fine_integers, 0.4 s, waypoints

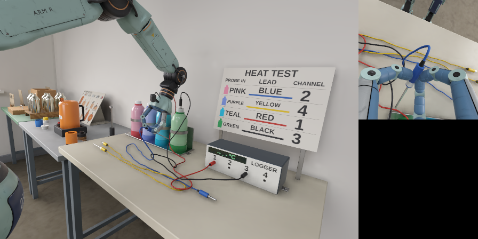R 474 98 143, -45 -1 -89, 2 100 -2, 6, tips 0 -18 132, 8 5 133, -2 4 133. Base. Camera 97 -516 345, 63 75 -20, 77 -64 6
47359,9818,14259,-314,-26695,253,603,0,-1849,13220,825,476,13257,-226,449,13311,0,0,0

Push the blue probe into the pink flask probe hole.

47954,14070,18148,5004,-27133,3524,444,0,-459,12395,-838,-488,11675,1440,-849,11578,-7,-1,1
